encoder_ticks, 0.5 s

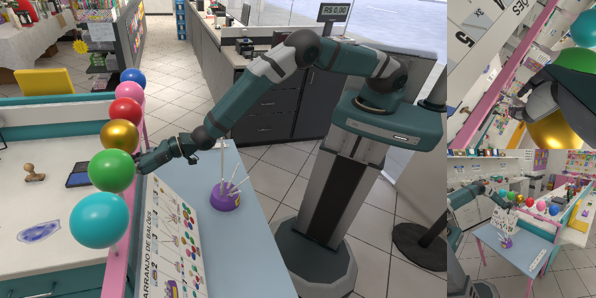R joints 40 68 70 -35 -81, 665 -552 200, 20 -94 -26, 98 21 0, 15, tips 15 26 124, 15 67 126, 7 44 74. Torso joints 829. Base. Camera 978 -18 673, -67 -43 -60, -55 83 3
2505,2817,2845,1645,1127,15,15,26,124,15,67,126,7,44,74,829,0,0,2048

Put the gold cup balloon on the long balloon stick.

2505,2817,2845,1645,1127,4,15,33,124,15,57,126,7,44,74,829,0,0,2048
